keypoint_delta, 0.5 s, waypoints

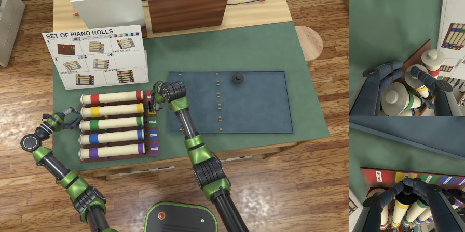R -104 1148 412, -33 92 -21, 36 -8 -93, 7, tips 0 -15 145, 12 1 144, -12 17 147. L -472 1163 362, 46 74 48, 32 -65 69, 17, tips 0 18 145, 12 -17 146, -12 -16 147. Base. Camera 1194, 0 95 30, 100 0 0

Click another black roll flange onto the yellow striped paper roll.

R495501499503500494498501507t500505498i500501500m500491497 L500500500t500500500i500500500m500500500 B500500500
